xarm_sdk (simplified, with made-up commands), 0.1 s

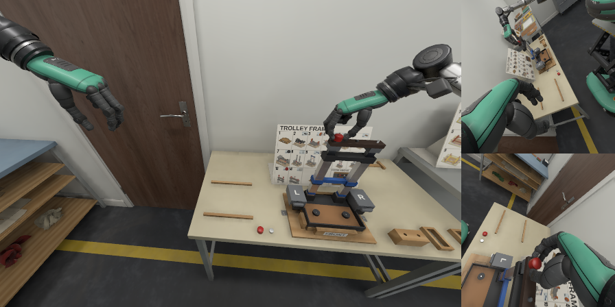R 551 -287 1123, -1 0 -100, 30 95 0, 20, tips 15 30 124, 24 66 125, 6 65 125, -10 40 66, -21 39 59. L 410 336 1210, 0 0 -100, -17 99 0, 38, tips 15 -20 125, 24 -73 125, 7 -74 126, -10 -40 66, -21 -39 60. Base. Head 5 35. Camera 119 9 1375, 78 7 -62, 9 -100 0
right.set_servo_cartesian([550.9, -286.9, 1122.9, -179.7, -0.2, 162.5])
right.set_gripper_position(180)
right.move_thumb(14.8, 30.0, 124.1)
right.move_index(24.0, 65.5, 125.2)
right.move_middle(6.2, 65.2, 124.9)
right.move_ring(-9.7, 40.3, 65.7)
right.move_little(-21.4, 38.9, 59.5)
left.set_servo_cartesian([410.5, 336.2, 1209.8, -179.9, -0.1, -170.3])
left.set_gripper_position(339)
left.move_thumb(15.4, -20.1, 124.6)
left.move_index(23.7, -73.3, 125.4)
left.move_middle(6.7, -73.6, 125.6)
left.move_ring(-10.0, -40.0, 65.7)
left.move_little(-21.0, -39.3, 59.7)
base.move(0.0, 0.0, 0.0)
head.move(5.1, 34.6)

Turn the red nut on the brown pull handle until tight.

right.set_servo_cartesian([548.0, -287.1, 1123.7, -179.9, -0.5, 132.7])
right.set_gripper_position(14)
right.move_thumb(17.2, 50.4, 117.6)
right.move_index(21.9, 55.8, 122.7)
right.move_middle(6.2, 56.1, 121.4)
right.move_ring(-9.7, 40.3, 63.3)
right.move_little(-20.9, 38.9, 57.0)
left.set_servo_cartesian([408.1, 334.8, 1211.1, -179.9, 0.1, -170.3])
left.move_thumb(15.5, -19.5, 124.6)
left.move_ring(-10.1, -40.3, 65.0)
left.move_little(-20.8, -39.3, 59.8)
base.move(-0.2, -0.1, 0.0)
